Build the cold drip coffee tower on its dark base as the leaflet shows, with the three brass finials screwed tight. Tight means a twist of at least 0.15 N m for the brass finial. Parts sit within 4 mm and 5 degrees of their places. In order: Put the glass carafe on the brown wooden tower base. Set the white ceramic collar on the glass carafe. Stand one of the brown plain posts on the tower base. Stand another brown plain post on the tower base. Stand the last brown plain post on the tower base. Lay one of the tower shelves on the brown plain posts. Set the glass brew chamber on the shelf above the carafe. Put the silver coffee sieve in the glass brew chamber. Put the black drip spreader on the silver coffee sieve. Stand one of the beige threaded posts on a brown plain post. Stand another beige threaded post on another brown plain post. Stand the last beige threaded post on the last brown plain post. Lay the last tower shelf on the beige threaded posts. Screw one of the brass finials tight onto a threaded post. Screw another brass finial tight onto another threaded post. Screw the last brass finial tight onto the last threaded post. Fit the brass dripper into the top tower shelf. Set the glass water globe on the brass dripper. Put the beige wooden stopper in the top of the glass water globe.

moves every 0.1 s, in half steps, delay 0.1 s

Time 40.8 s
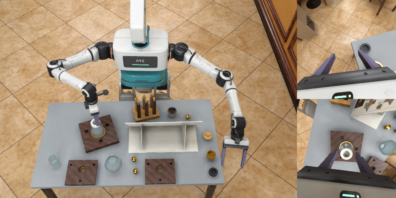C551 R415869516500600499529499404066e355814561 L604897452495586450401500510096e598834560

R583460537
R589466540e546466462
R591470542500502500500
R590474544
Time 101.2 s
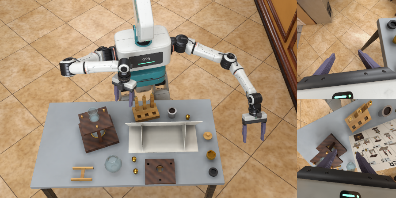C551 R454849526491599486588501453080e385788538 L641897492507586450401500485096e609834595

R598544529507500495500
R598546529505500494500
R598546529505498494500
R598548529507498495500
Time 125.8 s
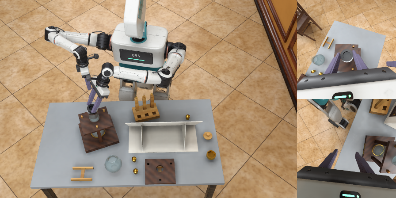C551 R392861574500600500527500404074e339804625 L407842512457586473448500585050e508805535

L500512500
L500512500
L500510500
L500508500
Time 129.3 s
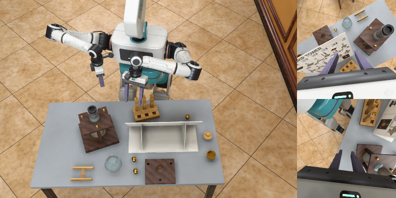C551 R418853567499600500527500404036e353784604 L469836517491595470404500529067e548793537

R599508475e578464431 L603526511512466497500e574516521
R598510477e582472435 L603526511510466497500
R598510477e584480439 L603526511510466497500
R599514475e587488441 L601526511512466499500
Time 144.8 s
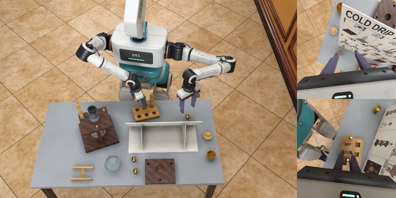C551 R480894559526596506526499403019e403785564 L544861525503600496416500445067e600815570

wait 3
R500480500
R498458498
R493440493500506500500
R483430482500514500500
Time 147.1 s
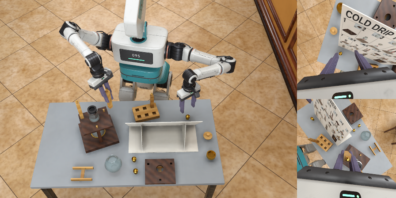C551 R431824511519596481429500429019e380768588 L544861525503600496416500445067e600815569

R444488447500526502500e516504483
R452506456500522502500
R461524462498522502500e493518483
R469542469498522500500e483524484
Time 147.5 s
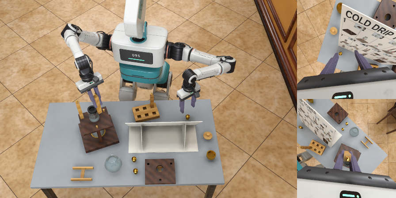C551 R419823500515597478417500445019e382771584 L544861525503600496416500445067e600815569

R478558478500522500500
R485568487500522500500e483520492
R491556493498516500500e476522494
R496538498498508500500
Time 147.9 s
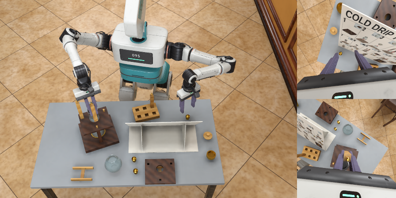C551 R415836496511596476409500459019e378776581 L544861525503600496416500445067e600816570

R500518500500504500500
hold
hold
hold
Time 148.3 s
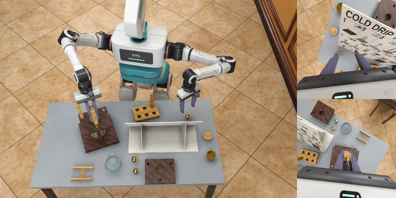C551 R414840496510596475408500462019e377776581 L543861525503600496416500445067e600816569

R500502500
R500504500
R498506502500500502500
R498506502
R500506500
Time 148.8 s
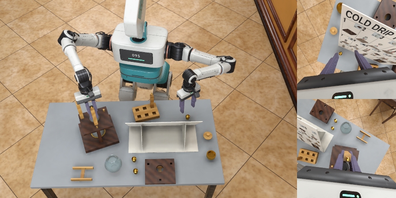C551 R414841496509596475408499462019e377776581 L544861525503600496416500445067e600816569

R500508498
R500510500
R500510500
R500510500
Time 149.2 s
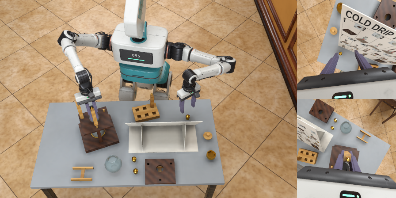C551 R414843496509596475408499462019e377777581 L544861525503600496416500445067e600816569

R500510500
R500510500
R500512500
R500512500
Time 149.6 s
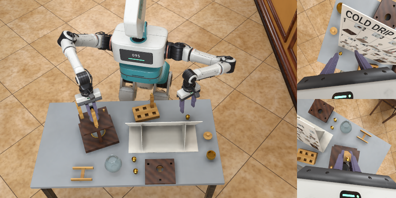C551 R414845496509596475408499462019e376778581 L544861525503600496416500445067e600816569

R500510500
R500510500
R500512500
R500512502
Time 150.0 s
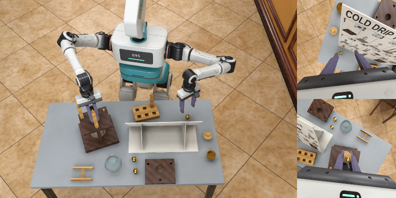C551 R414848496509596475408499462019e376779580 L544861525503600496416500445067e600816569

R500510502
R500510500
R498510500
R500508500
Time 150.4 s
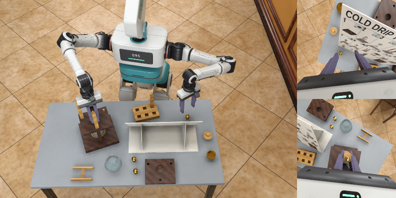C551 R414850496510596475408499462019e375779580 L544861525503600496416500445067e600816569

hold
hold
R500500500
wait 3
R500500500500500500515
R500500500500500500513
hold
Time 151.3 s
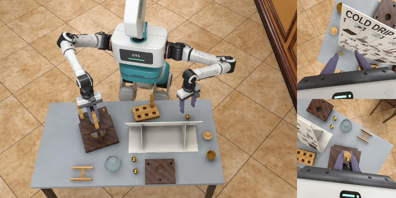C551 R414850496509596475408499462019e375779580 L544861525503600496416500445067e600816569

hold
hold
hold
hold
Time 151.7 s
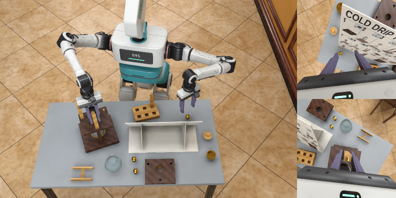C551 R414850496509596475408499462032e375779580 L544861525503600496416500445067e600816569

hold
hold
hold
R500484500
R498462500
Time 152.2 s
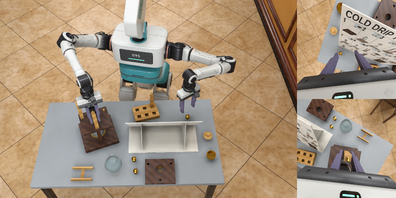C551 R414850496509596475408499462032e375779580 L544861525503600496416500445067e600816569

R500432500
R502410500
R500402500
R502404502
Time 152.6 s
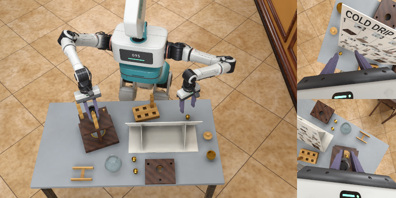C551 R414836496510596475408499462032e378776581 L543861525503600496416500445067e600816569

R507420507502500500500
R515438513504500502504
R528460525504502502500e527476508
R543476534504502502500e521474518
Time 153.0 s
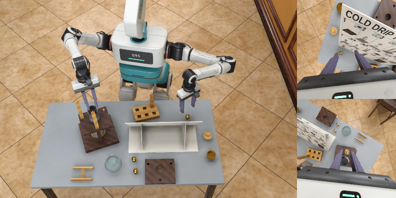C551 R417817498509597477408499462032e385770582 L544861525503600496416500445067e600815569

R556496547504502502500e512476519
R567512556506502501500e510478521
R573524561506502501500
R575532563508504503500
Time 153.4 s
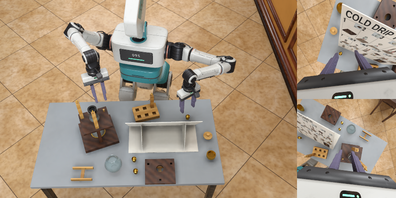C551 R428816508507598480407499463036e387766586 L543861525503600496416500445067e600815569

R575538565508504503500
R573542563508502501500
R573546563508502501500
R573546561508504501500
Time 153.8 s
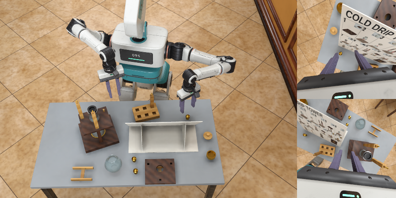C551 R446826524505599485406499466036e393762589 L544861525503600496416500445067e600815569

R571548560508504501500e538488503
R571550560506502501500
R571550560506502501500
R571550560508504501500
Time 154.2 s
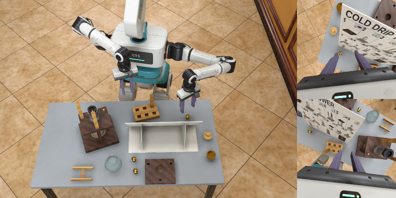C551 R460836535503599489405499468036e400760589 L544861525503600496416500445067e600816569

R569552560508504501500
R569554558508502501500
R569556558508502501500
R567556556506502501500e563504493
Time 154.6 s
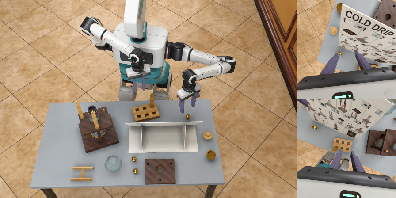C551 R476847549501600495404500471036e412760587 L544861525503600496416500445067e600816569

R558556549506502501500e559506495
R548552542506502499500
R532544527504502498500
R517530514
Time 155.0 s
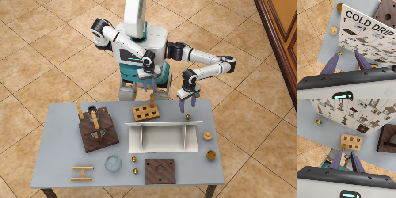C551 R489860560500600499404500472036e425761585 L544861525503600496416500445067e600815569

R506516505
hold
hold
hold
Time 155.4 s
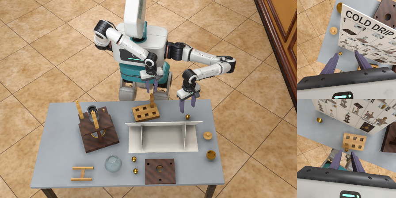C551 R491864562500600500404500473036e428763585 L544861525503600496416500445067e600815569

Re493508489
Re479522468
R500500500e470534453
Re470542449
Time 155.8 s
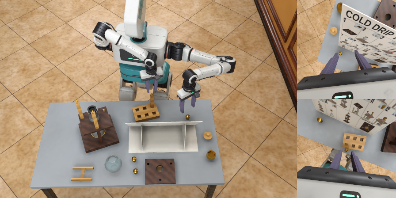C551 R491864562501600500404501473036e424767578 L544861525503600496416500445067e600815570

Re472546451
Re476550452
Re478556454
Re482560456
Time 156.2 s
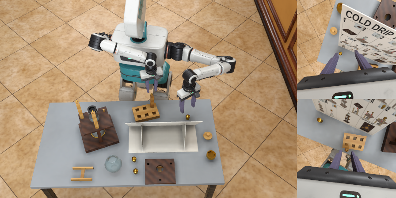C551 R491864562501600500404501473036e418778568 L543861525503600496416500445067e600816570

Re488564459
Re491568461
Re495570465
R500508498e498560474
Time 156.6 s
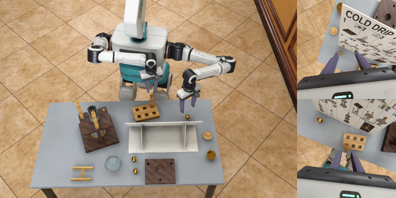C551 R491864562501600500404501473036e416793559 L544861525503600496416500445067e600816570

R500522498e499540484
R500540500500502500500
R498558500
R500570500
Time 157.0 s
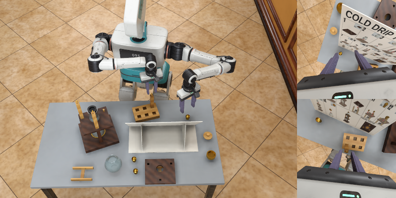C551 R491869562501600500404501474036e416799557 L543861525503600496416500445067e600815569

R500574500
R500572500
R500568500
R500556500
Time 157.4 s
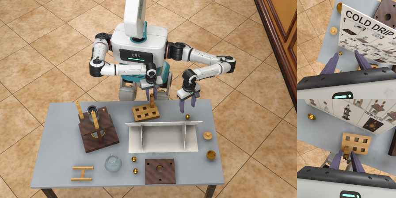C551 R491887562500600500404501474036e417808554 L544861525503600496416500445067e600815570

R500540500
R500524500
R500510500
hold
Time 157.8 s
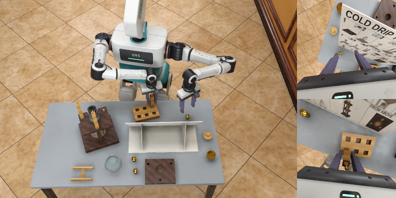C551 R491895562501600500403501474036e418811554 L544861525503600496416500445067e600815570

hold
R500500500500500500464
hold
hold
hold
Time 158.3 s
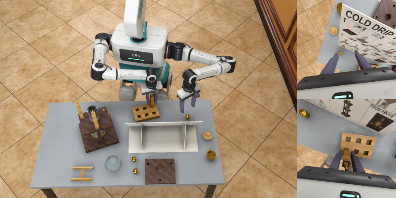C551 R491895562501600500404501474028e418811554 L544861525503600496416500445067e600815570

hold
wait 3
R500482500
R498462500
R492446495
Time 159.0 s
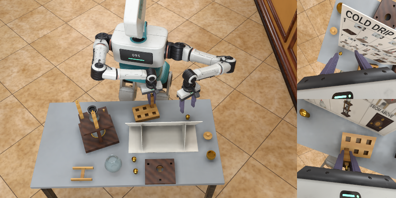C551 R491892562501600500404501474019e417809554 L544861525503600496416500445067e600815570

R485438493500498500500
R465432483
R448432473500496500500
R435436468502496500500
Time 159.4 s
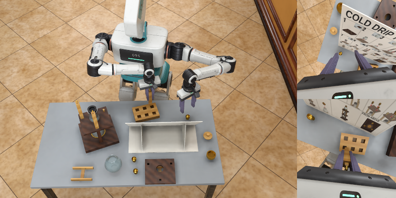C551 R487880560501600500404501473019e412804555 L544861525503600496416500445067e600815570

R429440464502496502500
R427442461500496502500
R425444461500496502500
R423446461500496500500
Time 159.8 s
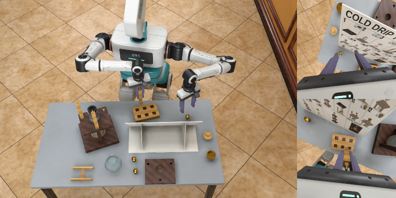C551 R469864551501600500405501469019e392799560 L544861525503600496416500445067e600815570

R421450461500496500500
R421450461500496502500
R421450459500496502500
R421452459
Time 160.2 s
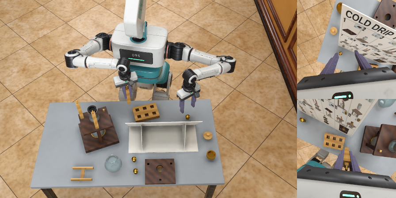C551 R452853542501600500406501466019e379797566 L543861525503600496416500445067e600815570

R419454459500496502500
R419456459500496502500e467476533
R419460459500496500500e471470536
R425468461e477474532
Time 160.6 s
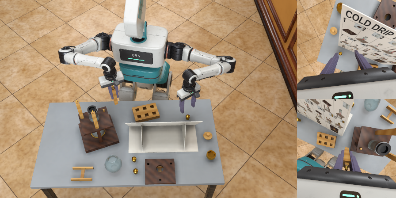C551 R436844534501600500407501464019e373795571 L543861525503600496416500445067e600815570

R433480466498498502500e482484523
R454496476498498502500e487498511
R475508486
R489510493
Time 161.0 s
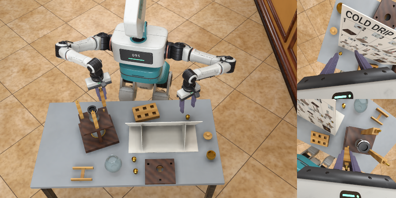C551 R422839526502600500408501462019e368792576 L543861525503600496416500445067e600815569

hold
hold
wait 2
R502502500
R502506500
